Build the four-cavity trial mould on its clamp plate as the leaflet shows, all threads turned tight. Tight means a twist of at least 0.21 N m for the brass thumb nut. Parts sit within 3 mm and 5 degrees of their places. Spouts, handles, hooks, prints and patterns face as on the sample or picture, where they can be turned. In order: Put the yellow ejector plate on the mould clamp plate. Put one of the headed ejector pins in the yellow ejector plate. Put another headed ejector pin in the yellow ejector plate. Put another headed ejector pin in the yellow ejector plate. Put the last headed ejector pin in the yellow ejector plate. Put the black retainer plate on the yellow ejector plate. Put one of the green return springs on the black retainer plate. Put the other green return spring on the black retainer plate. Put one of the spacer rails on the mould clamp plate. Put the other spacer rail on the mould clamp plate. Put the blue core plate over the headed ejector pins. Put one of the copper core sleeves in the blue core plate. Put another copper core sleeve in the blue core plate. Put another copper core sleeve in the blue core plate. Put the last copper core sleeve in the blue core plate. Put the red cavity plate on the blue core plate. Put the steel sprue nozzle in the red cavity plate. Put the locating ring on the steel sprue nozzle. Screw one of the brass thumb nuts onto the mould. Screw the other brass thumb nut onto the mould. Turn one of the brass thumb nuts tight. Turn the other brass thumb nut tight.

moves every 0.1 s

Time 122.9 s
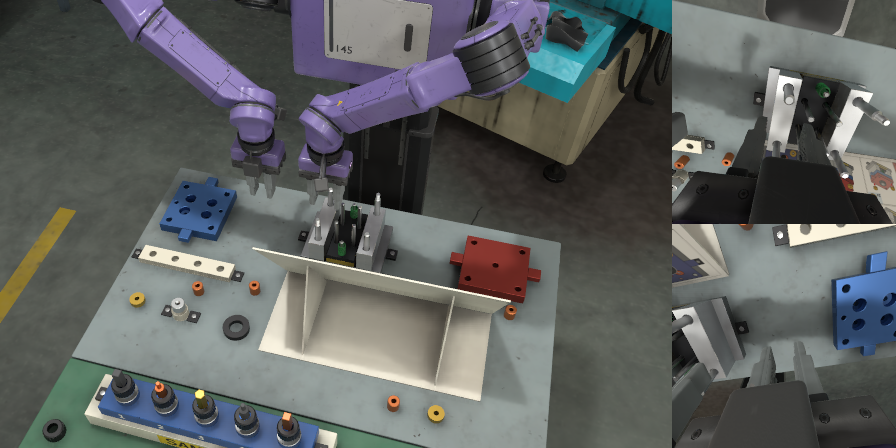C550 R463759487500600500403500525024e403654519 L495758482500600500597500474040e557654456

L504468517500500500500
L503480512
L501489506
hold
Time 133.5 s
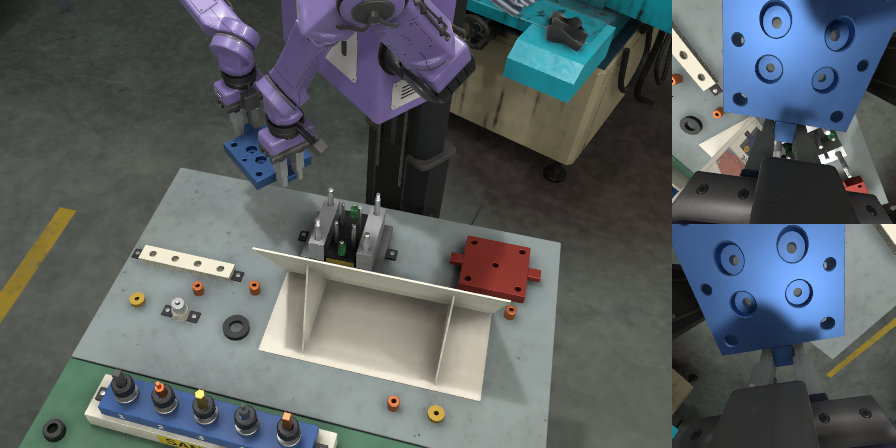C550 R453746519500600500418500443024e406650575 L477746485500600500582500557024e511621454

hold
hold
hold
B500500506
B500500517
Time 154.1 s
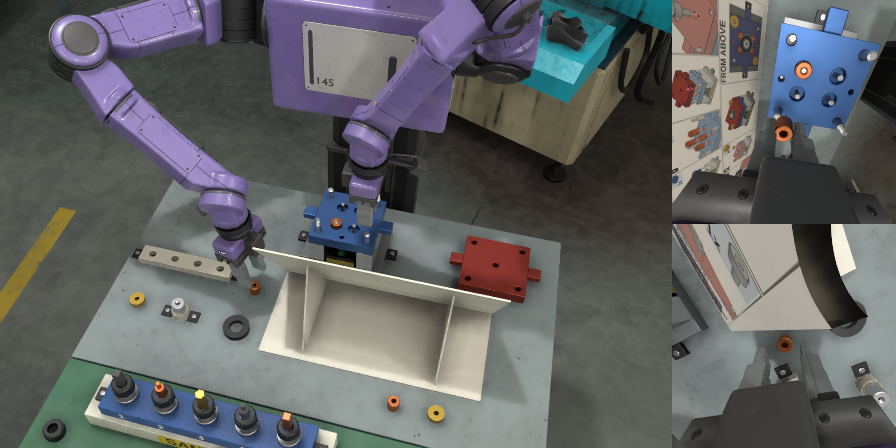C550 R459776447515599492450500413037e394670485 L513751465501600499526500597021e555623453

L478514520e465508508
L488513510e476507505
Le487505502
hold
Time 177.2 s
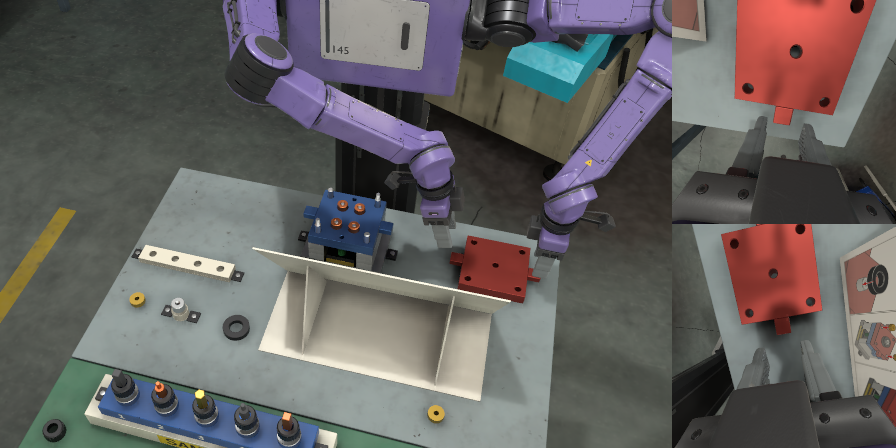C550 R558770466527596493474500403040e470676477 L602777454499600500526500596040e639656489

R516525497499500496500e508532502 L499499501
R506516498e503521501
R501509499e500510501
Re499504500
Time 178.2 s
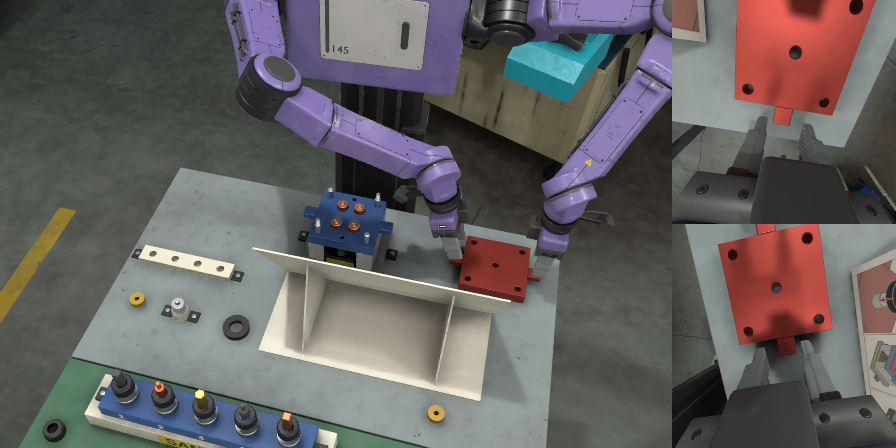C550 R562777465531595492474500403040e472685478 L602777454499600500526500596040e640656489

hold
hold
R499504500 L500503499
R499510499499501500500 L500509499499499499500
R499519499e501518502 L500518499
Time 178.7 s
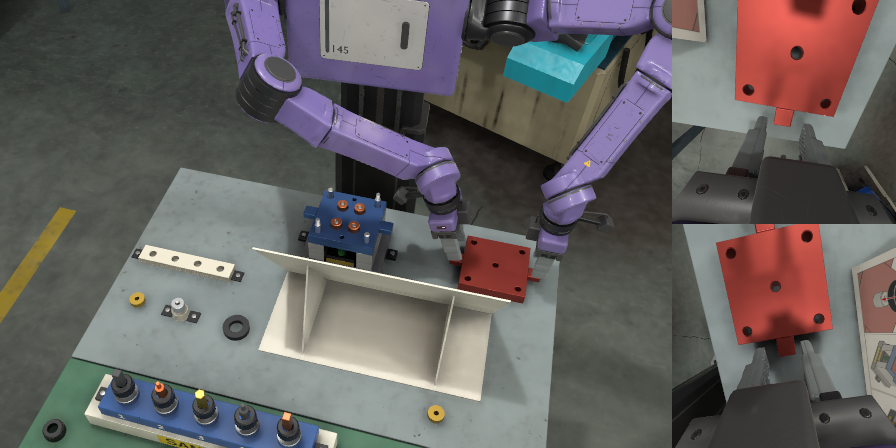C550 R562778465531595492474500403040e472685478 L602778454500600500526500597040e640656489

R500525499e500528504 L500525499
R500525499e499528504 L500524499
R500520499e500520504 L500520499
R500512500
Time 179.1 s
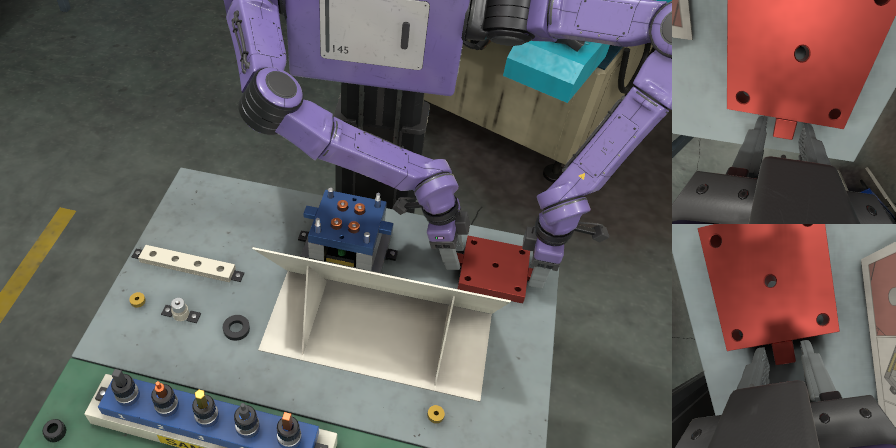C550 R562785464530595491474500404040e472693479 L602785453500600500526500597040e640663486

hold
hold
hold
hold
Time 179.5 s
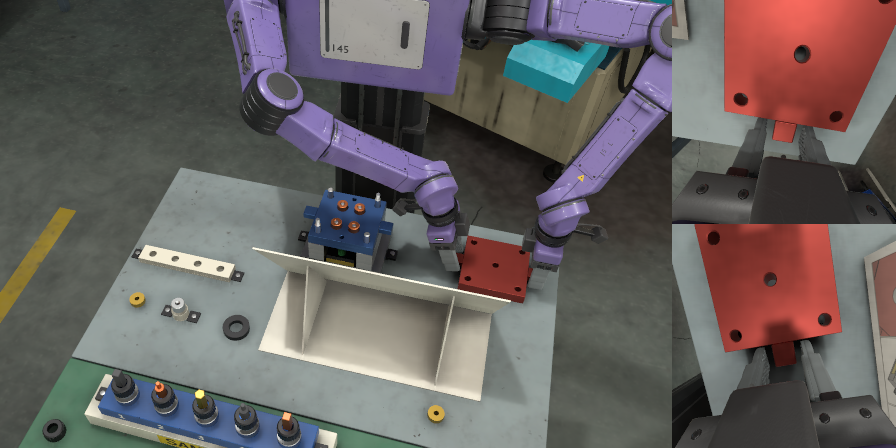C550 R562786464530595491474499404040e472694479 L602786453500600499526500597040e640664486

R499500500500500500460 L500500500500500500460
hold
hold
R500500500
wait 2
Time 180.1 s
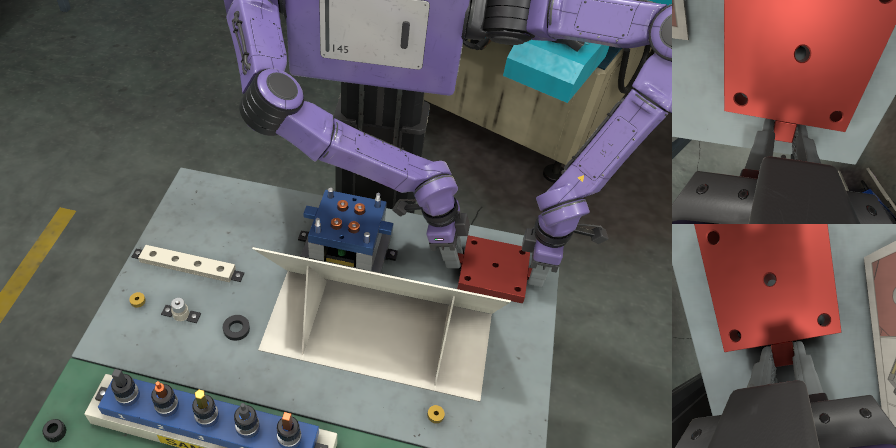C550 R562786464530595491474499404024e472694479 L602786453500600500526500597024e640664486

hold
R500495500 L500495500
R499488500 L499489500e502493506
R496475501 L496476501e500483509
R491463502 L491463502e497472511
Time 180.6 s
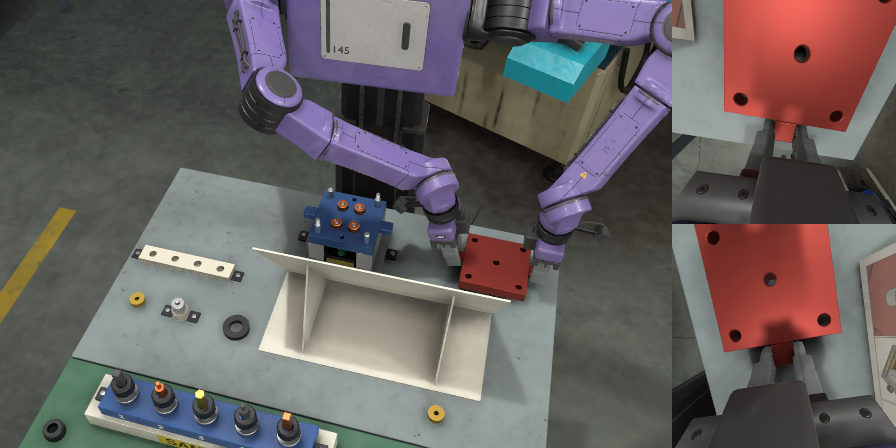C550 R562783464530595491474500403024e472692479 L602783453500600500526500597024e640662487

R479454505 L479453505e492464508
R466450508 L466449507
R454451510e450460496 L454449510
R446455511e444461500 L446453511
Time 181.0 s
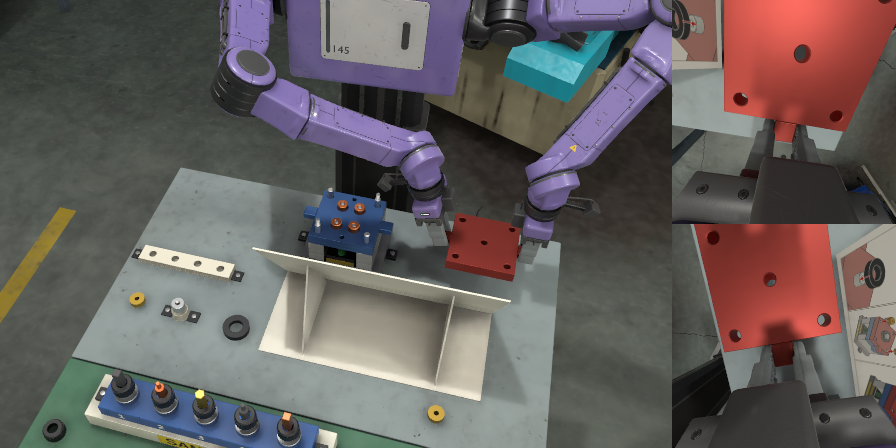C550 R552768466531595491474499404024e461681477 L592768455501600500526500597024e637651489

R441459513e440465505 L442458513
R438463514e438466511 L439461514500500501500
R437466515e437470516 L437464514
R436468515e437474522 L436466514
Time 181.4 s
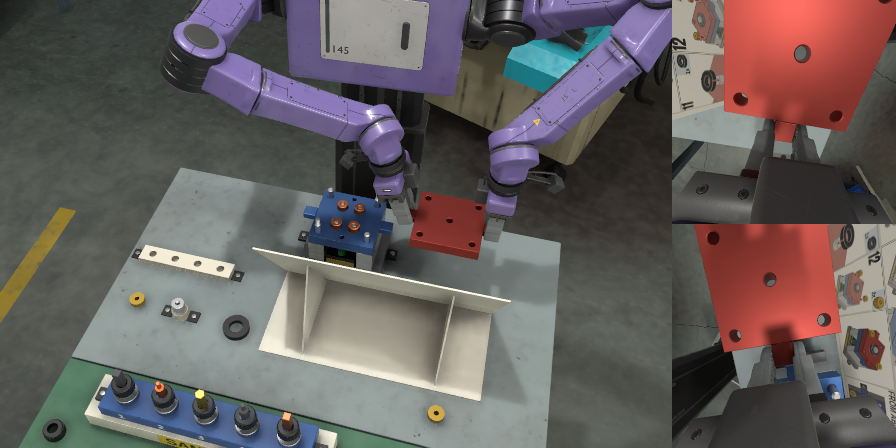C550 R533756470531595491474499404024e442670479 L573756460501600500526500597024e629643484

R434470515e437477528 L435469514
R433473515e434479535 L434471514
R432476515e434483542 L433474514
R432479516e437488548 L433477515
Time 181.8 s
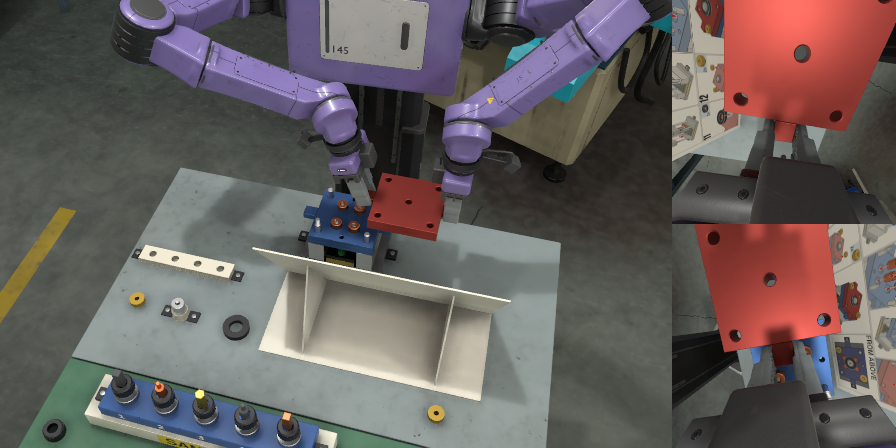C550 R513748475531594491474499403024e422663489 L553748464501600500526500597024e614635477

R431484516501501502500e438494554 L432482515
R433489517e441501559 L434487516
R440499516 L441497516
R452509515 L452507515
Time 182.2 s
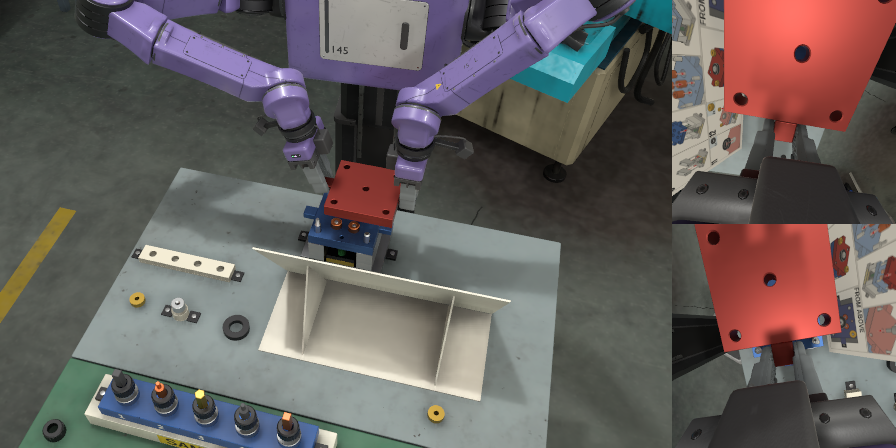C550 R493745480531595491474499404024e403663507 L533745469501600500526500597024e595631472

R468515510 L469513511
R483516506 L483514506
R493511502 L494510503500500501500
R498506501
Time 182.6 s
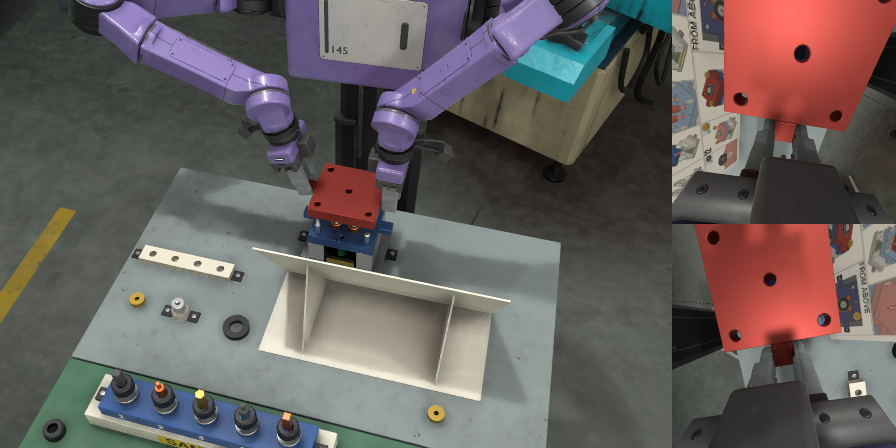C550 R487750482531595491474499404024e397667515 L527750471501600500526500597024e584633469

hold
L499498501
hold
hold
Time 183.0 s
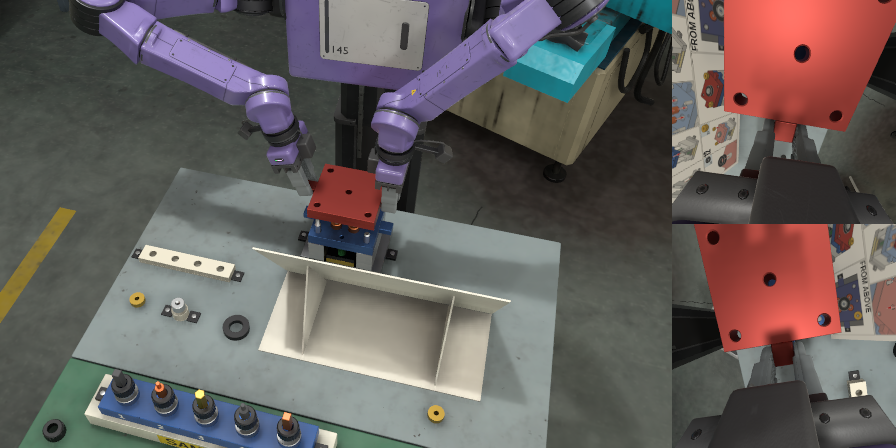C550 R487750482531595491474499404024e397667515 L527750471500600500526500597024e583633468

R499501499 L499500499500500501500
R499504497 L499503498
R498508498 L499507499
R499511499 L499509500
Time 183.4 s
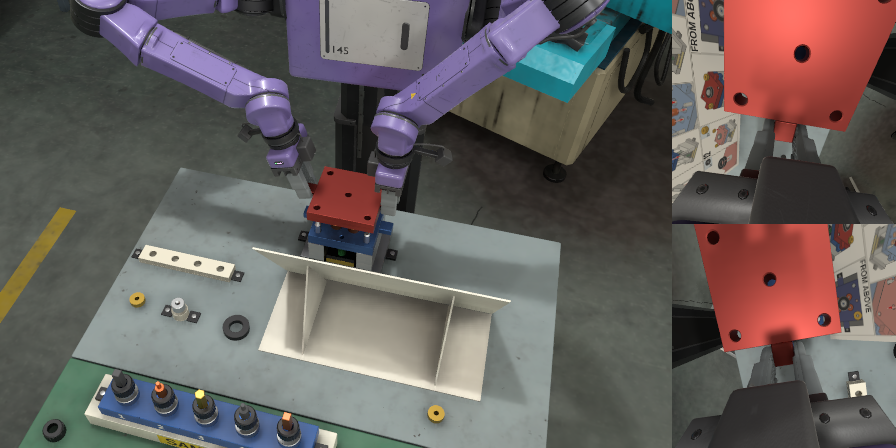C550 R486752481530595491474499404024e397667514 L526752470500600500526500597024e582634468

R499512500 L499510501
R499511500 L500510501500500501500
R500511500 L500509501e496507495
R500510500 L500509501e496508495
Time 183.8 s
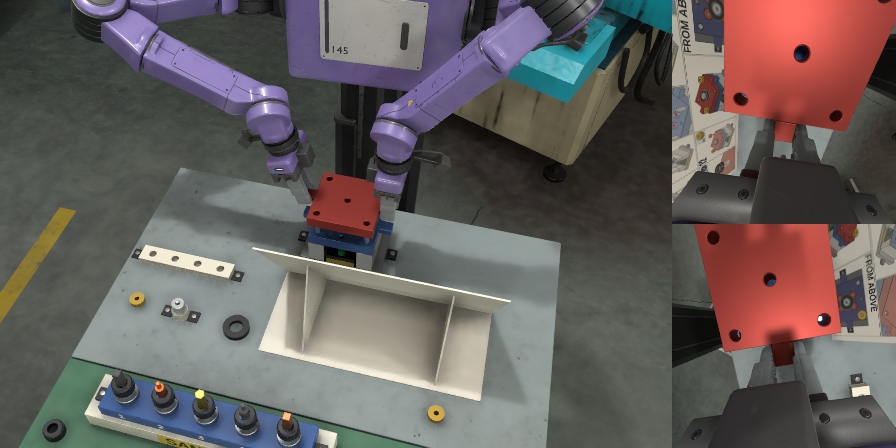C550 R486756481530595491474499403024e398669513 L526756470500600500526500597024e580636466

R500510500 L500509501
R500510501 L500509501
R499509501 L500508501
R499509500500500501500 L499508501
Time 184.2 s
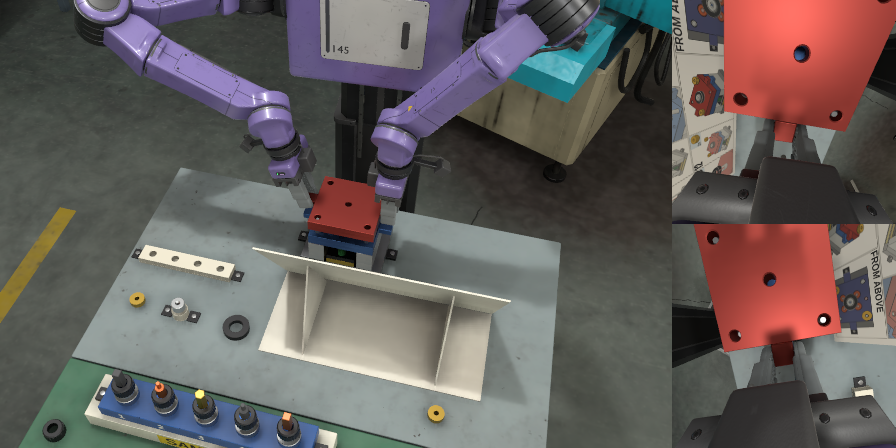C550 R487759481530595491474499403024e398670511 L527759470500600499526501597024e578637465

R498511500e501507497 L498510500
R498510500e502508497 L499508501
R499508500 L499507501
R499506500 L499505501
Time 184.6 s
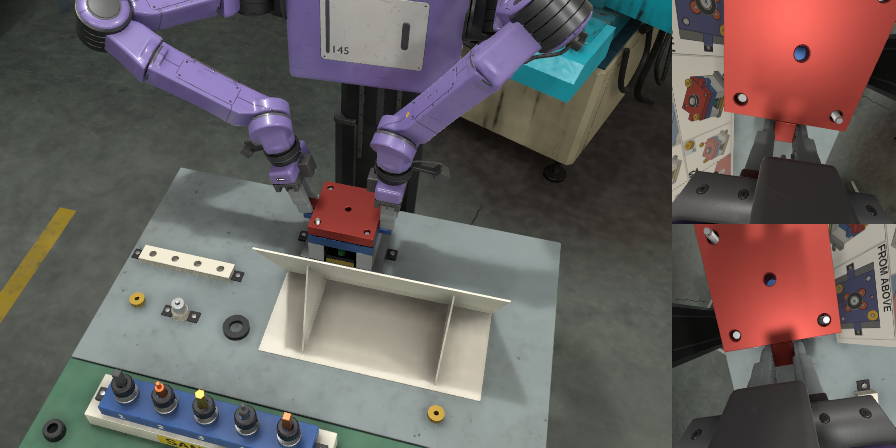C550 R486762481530595491474500403024e398673511 L526762470500600500526500597024e576639464

R499504500
hold
hold
hold
R499502500500501501510 L499502501500500500510
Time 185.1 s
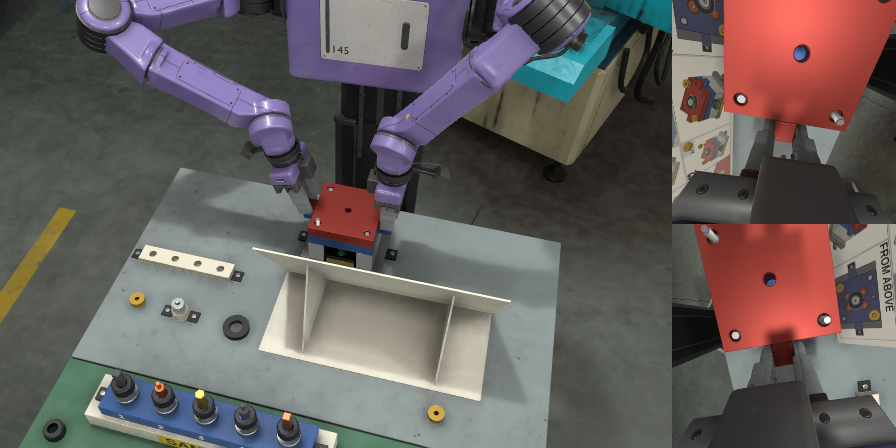C550 R486763481530595492474500403024e399673510 L526763470500600500526500597024e575640463

R499502500500501501508 L499502501500500500508
L499502500
R499500500500500500500
R500497501 L500497500
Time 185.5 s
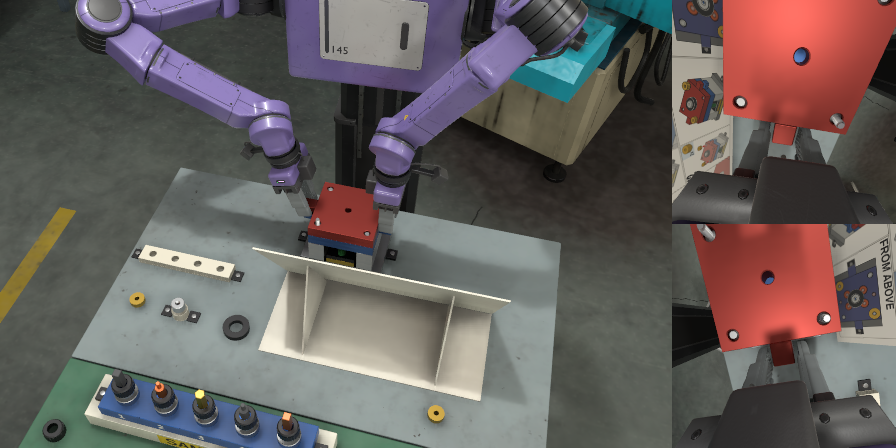C550 R486763481529595492473500404032e399673510 L526763470500600500526500597032e575640463

R500492501 L501493500
R500486501 L500485500
R499478500500500501500 L501478499
R496475499501500503500 L505473494
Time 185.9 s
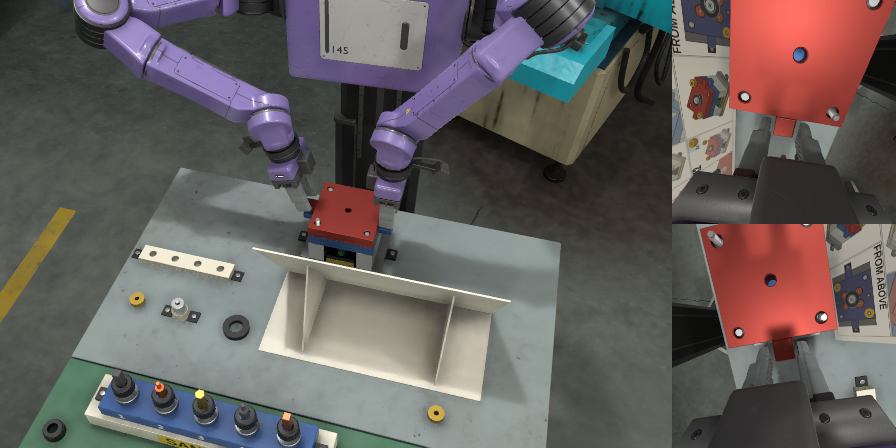C550 R486759481529595492473500404032e398671511 L526759470500600500526500597032e577638465

R491475496502500506500 L511471486
R484483492503500511500 L518473478e542494507
R476496488504500515500e510485490 L522478471
R472507486505500518500e513489484 L522485471
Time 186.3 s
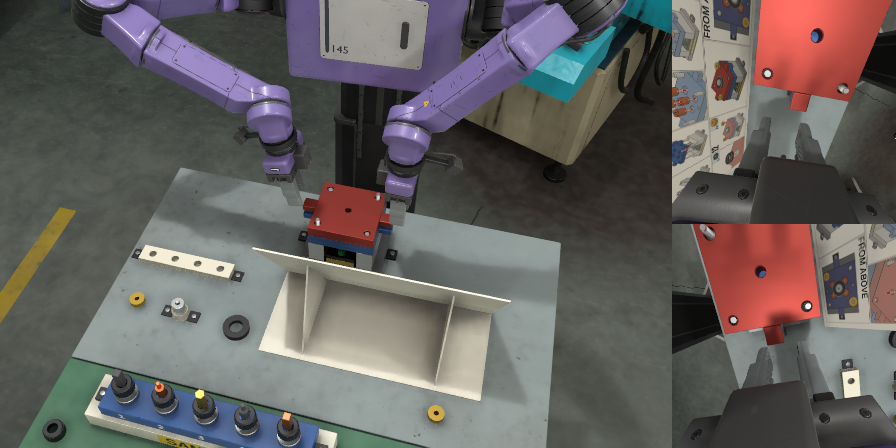C550 R481754479518598495473500404032e400665511 L531750463499600500526500597032e588635467

R471514486505500518500 L518491476
R476514488504500515500 L512495484
R482511492503500511500
R488507495502500507500
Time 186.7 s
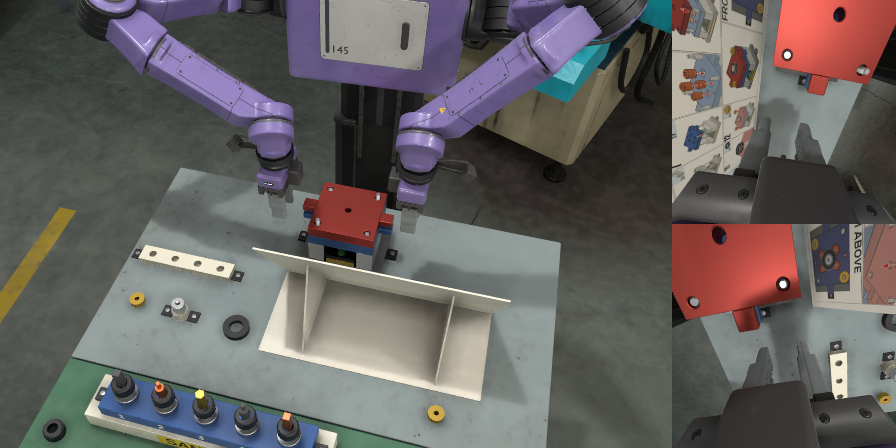C550 R473758475503600500473500404032e404663506 L535749458499600500526500597032e596636468

R494503498501500504500
hold
hold
hold
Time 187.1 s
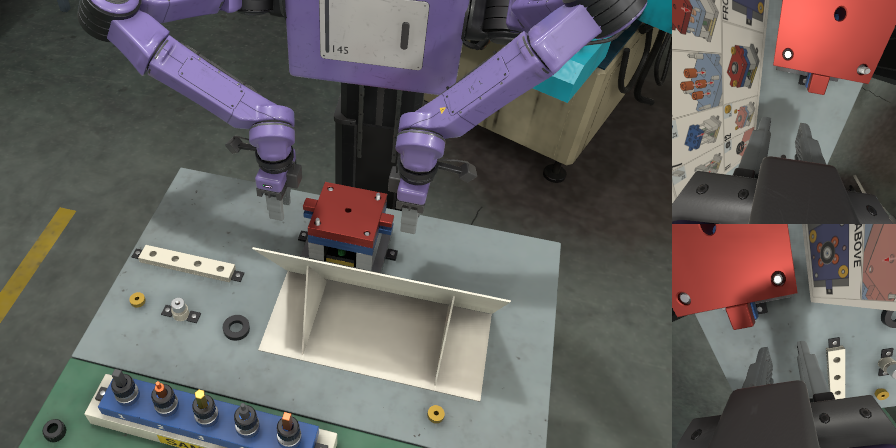C550 R472759475500600500474500404032e405663504 L535749458500600500526500597032e596636468

R500500500 B504500498
B517500492
B533500485
B543499479
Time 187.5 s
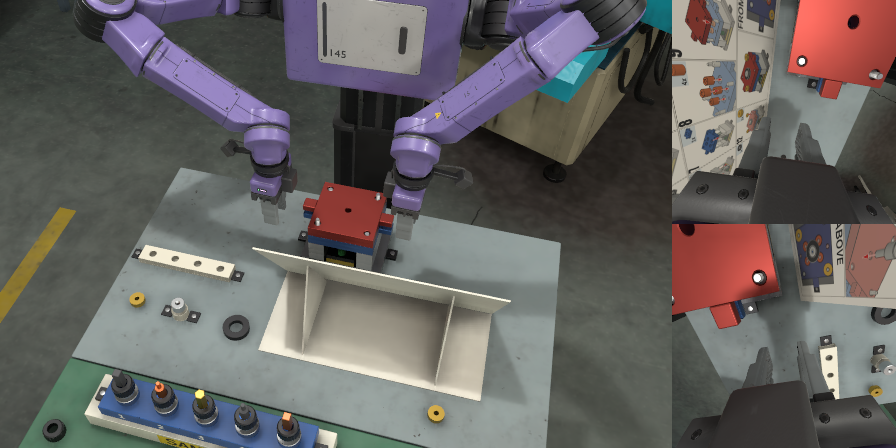C550 R469758469500600499471499404032e403663500 L531748451499600499528501596032e593636461

B541499479
B528499486
hold
hold
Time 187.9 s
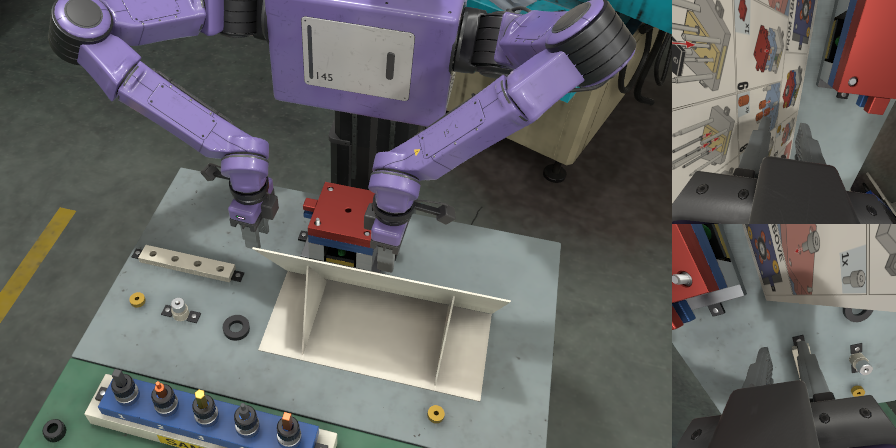C550 R462760458501600501468502405032e398663494 L524749437500600501532499595032e586636446

hold
hold
L499500498
hold
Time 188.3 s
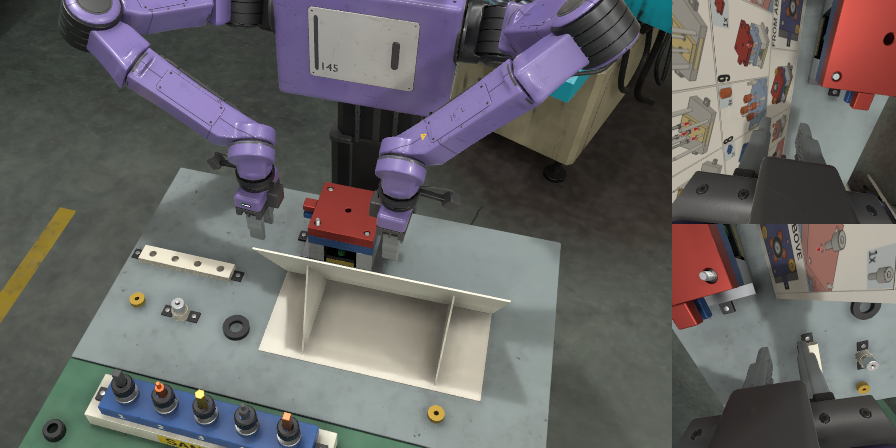C550 R464759461500600500468500405032e398663494 L526748441499600499531501595032e587636447

hold
hold
hold
hold
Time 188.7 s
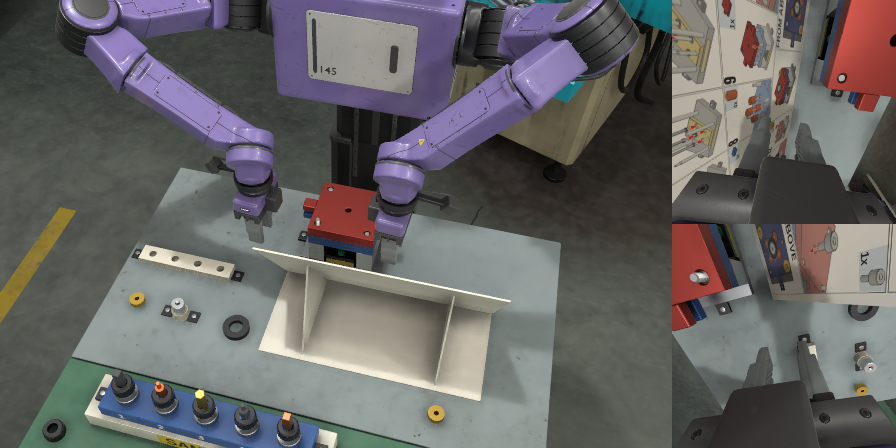C550 R464759461500600500468500405032e398663494 L525749440500600500531500595032e586636446

hold
hold
hold
R496500498500500500510
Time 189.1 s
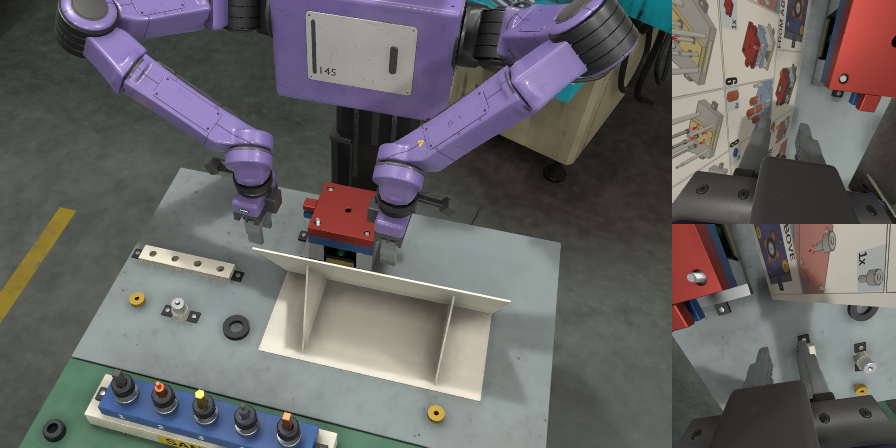C550 R464759460500600500468500405032e398663494 L525749440500600500531500595032e586636446

R491500495
R480501487500499500500
R470504479
R458506470500498500500
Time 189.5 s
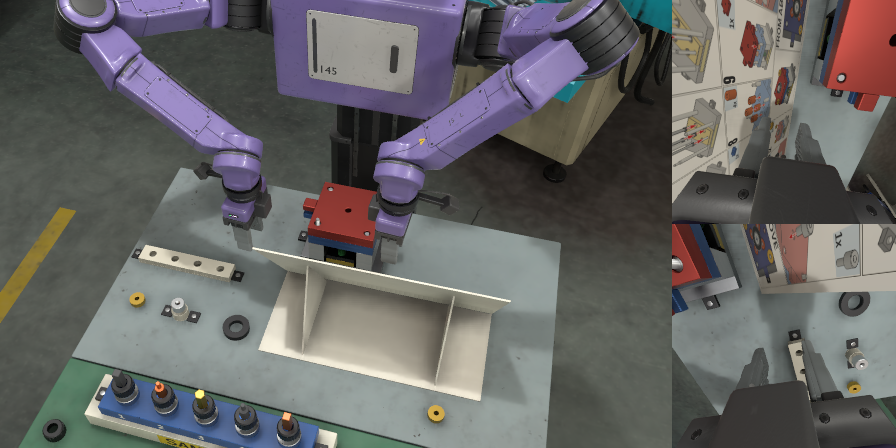C550 R459759457500600500469500405042e396664496 L526749440500600500531500595032e586636446

R450507465500498500500e486511517
R445507462500497500500e488513515
R443508461e491513511
R442511460500497501500e495513505
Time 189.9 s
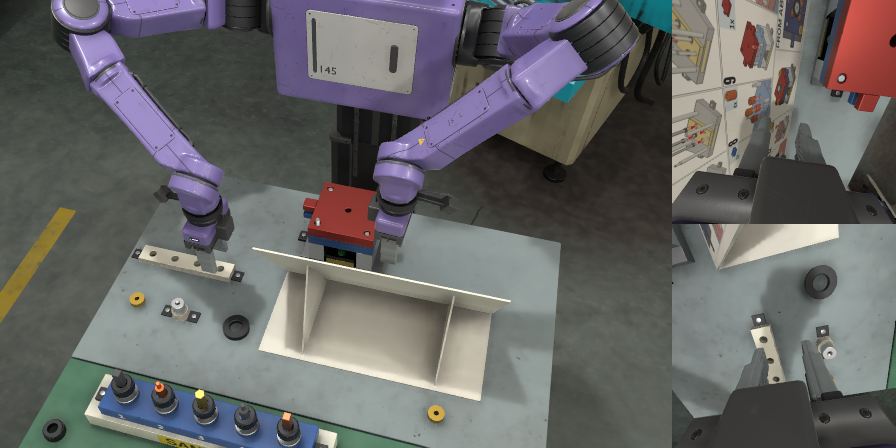C550 R440762445501600501471501404042e393667501 L525749440500600500531500595032e586636446

R444514461
R453520467499498501500
R463525474499498500500
R478525484
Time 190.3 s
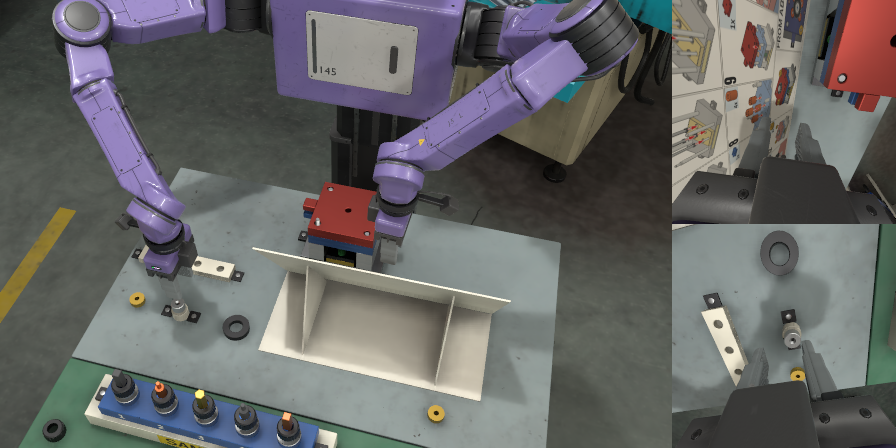C550 R426768435501600501474501404042e392671500 L525749440500600500531500595032e587636447

R488521492
R496514497
hold
hold
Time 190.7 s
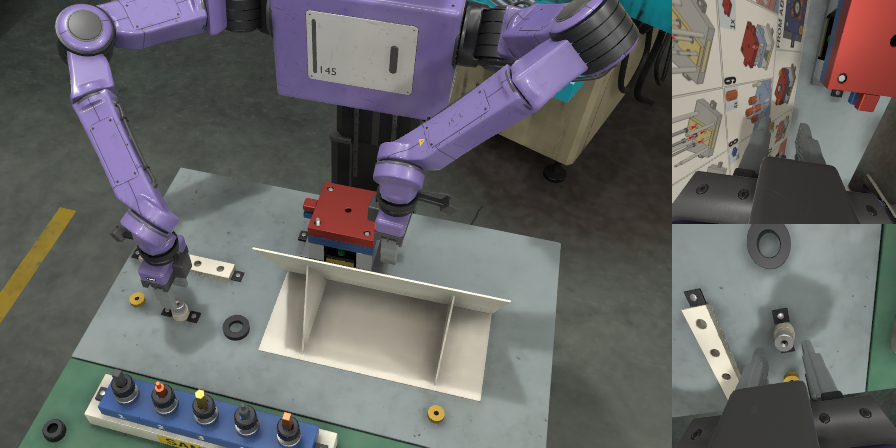C550 R424773433501600500474500403042e393674498 L525749440500600500531500595032e587636447

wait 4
R501499500
hold
hold
hold
R500505500
R500510500
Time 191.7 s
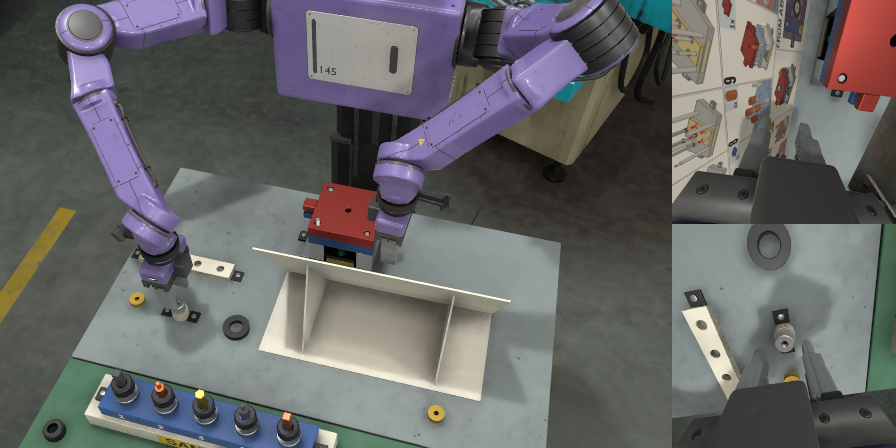C550 R424773433501600500474500403042e393674498 L525749440500600500531500595032e587636447

R500519500500500501500
R500524500e503514494
R500524500e503515494
R500519500e503512495
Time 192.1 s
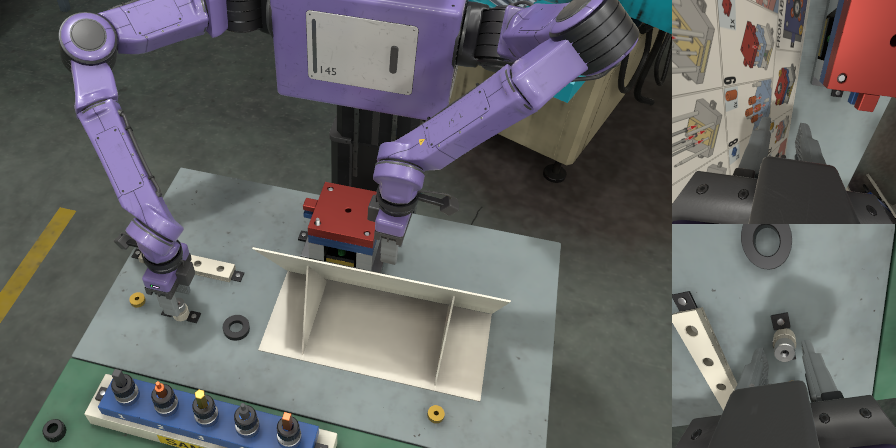C550 R424778433500600500474500403042e394678496 L525749440500600500531500595032e587636447

R500511500
hold
hold
hold
